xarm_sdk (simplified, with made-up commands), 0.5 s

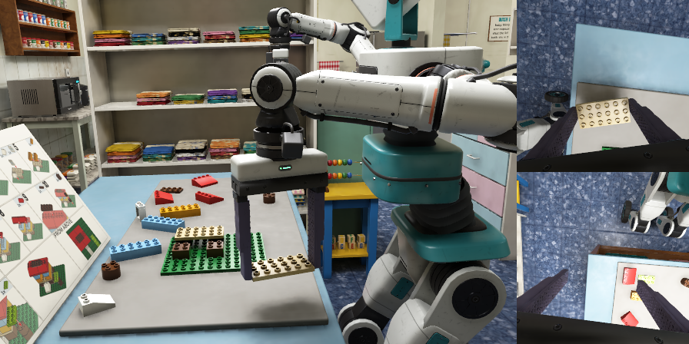R 341 -377 1080, 0 0 -100, 0 100 0, 128. L 361 471 926, 0 0 -100, 95 32 0, 95. Base. Camera 369 1077 1222, 3 -97 -25, -100 -3 -3
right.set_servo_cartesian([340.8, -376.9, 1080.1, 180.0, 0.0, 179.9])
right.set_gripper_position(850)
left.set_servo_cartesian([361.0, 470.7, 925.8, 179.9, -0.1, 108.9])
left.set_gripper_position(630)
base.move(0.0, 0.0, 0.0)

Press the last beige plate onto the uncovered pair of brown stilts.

right.set_servo_cartesian([340.8, -376.8, 1080.2, 180.0, 0.0, 179.9])
left.set_servo_cartesian([361.1, 470.9, 926.0, 180.0, -0.1, 108.9])
left.set_gripper_position(564)
base.move(0.0, 0.0, -2.1)
